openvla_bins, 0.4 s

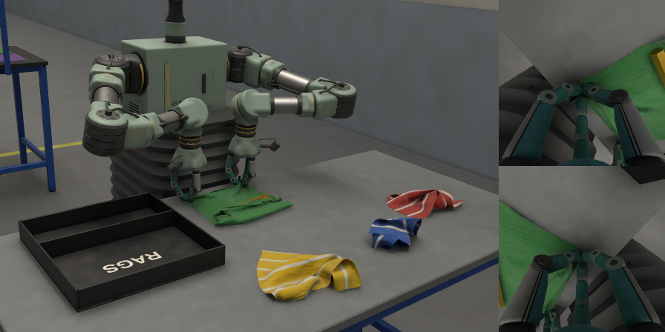R -170 84 1626, -7 92 38, -59 -34 73, 5, tips 0 -12 146, 7 4 147, -9 6 147. L -21 47 1744, -7 92 38, 59 34 -73, 5, tips 0 10 147, 8 -5 147, -11 -6 147. Base. Camera 655, 4 -94 -34

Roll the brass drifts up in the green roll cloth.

128 128 128 128 128 128 0 128 128 128 125 125 128 132 126 128 128 128 128 128 128 128 0 128 131 128 128 128 128 132 130 128 128 128 128
